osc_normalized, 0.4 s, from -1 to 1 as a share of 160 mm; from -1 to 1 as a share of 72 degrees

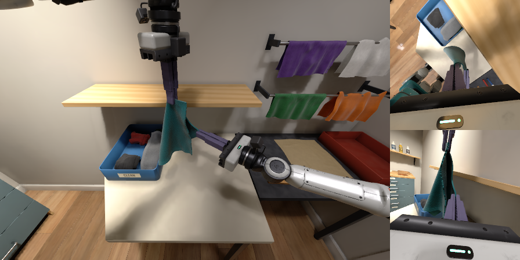R 537 -22 263, 63 78 -2, 77 -63 7, 3. L 533 69 405, 3 2 -100, 85 -53 1, 3. Base. Head 0 38. Camera 156 0 576, 79 0 -61, 0 -100 0

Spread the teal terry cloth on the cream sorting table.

[0.013, -0.070, 0.008, -0.059, 0.007, 0.029, 0.97, 0.027, -0.005, -0.044, 0.011, -0.028, -0.194, 0.98, 0.000, 0.000, 0.000, 0.000, 0.000]
